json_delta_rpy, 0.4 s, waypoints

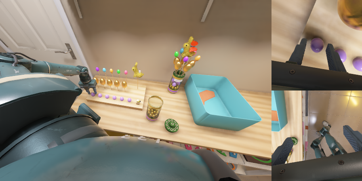R 409 -378 484, -1 0 -100, -70 -72 1, 110. L 281 635 61, -1 1 -100, 64 -77 -1, 43. Base. Head 37 46. Camera 94 49 604, 56 42 -72, 60 -80 0

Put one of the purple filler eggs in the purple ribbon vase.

{"right": {"position": {"x": 0.2, "y": 0.3, "z": -0.3}}, "left": {"position": {"x": 0.9, "y": -0.7, "z": -15.2}, "rotation": {"roll": 0.3, "pitch": -0.5, "yaw": -0.1}}, "base": {"forward": -0.1, "left": -0.1, "turn_left": 0.0}}
